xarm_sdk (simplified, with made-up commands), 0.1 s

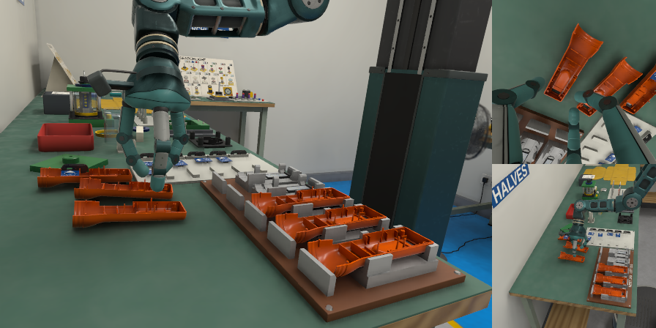R 489 113 65, 7 1 -100, 7 -100 0, 45, tips 0 -59 153, 9 5 153, -21 12 149. Base. Camera 537 634 225, -35 -90 -27, -94 34 8
arm.set_servo_cartesian([489.0, 112.7, 65.2, -179.9, -4.3, 3.9])
arm.set_gripper_position(261)
arm.move_thumb(0.0, -59.3, 152.7)
arm.move_index(8.6, 5.0, 152.5)
arm.move_middle(-20.6, 11.9, 148.6)
base.move(0.0, 0.0, 0.0)

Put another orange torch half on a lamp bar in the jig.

arm.set_servo_cartesian([481.4, 112.8, 36.2, -179.9, -4.4, 3.3])
arm.set_gripper_position(262)
arm.move_thumb(0.0, -59.1, 152.7)
arm.move_index(8.9, 5.2, 152.7)
arm.move_middle(-20.8, 11.8, 148.6)
